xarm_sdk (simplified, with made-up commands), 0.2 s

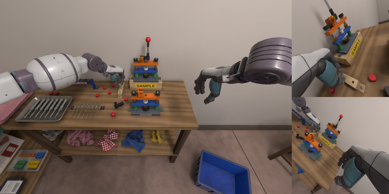R 586 -250 245, 0 0 -100, 99 17 0, 37, tips 21 30 153, 33 87 154, 9 87 155. L 876 179 70, 4 -4 -100, -76 64 -6, 4, tips 21 -40 153, 24 -74 155, 9 -54 84. Base. Head 0 46. Camera 215 0 619, 69 0 -72, 0 -100 0
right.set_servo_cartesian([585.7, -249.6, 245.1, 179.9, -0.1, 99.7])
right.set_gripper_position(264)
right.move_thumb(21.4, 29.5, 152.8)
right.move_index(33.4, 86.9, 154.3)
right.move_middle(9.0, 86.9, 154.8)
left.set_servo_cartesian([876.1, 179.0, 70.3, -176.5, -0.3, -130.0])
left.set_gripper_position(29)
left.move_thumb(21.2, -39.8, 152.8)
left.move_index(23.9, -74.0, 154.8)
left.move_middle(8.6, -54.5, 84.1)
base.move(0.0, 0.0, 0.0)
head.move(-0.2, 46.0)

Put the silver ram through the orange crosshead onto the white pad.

right.set_servo_cartesian([585.8, -249.5, 245.0, 179.9, -0.1, 99.7])
right.set_gripper_position(265)
right.move_thumb(21.6, 29.2, 152.8)
right.move_middle(9.0, 86.9, 154.9)
left.set_servo_cartesian([876.1, 179.0, 88.3, -176.5, -0.3, -130.0])
left.set_gripper_position(0)
left.move_thumb(22.5, -53.1, 149.2)
left.move_index(26.0, -60.7, 150.7)
left.move_middle(8.6, -54.4, 81.1)
base.move(0.0, -0.1, 0.0)
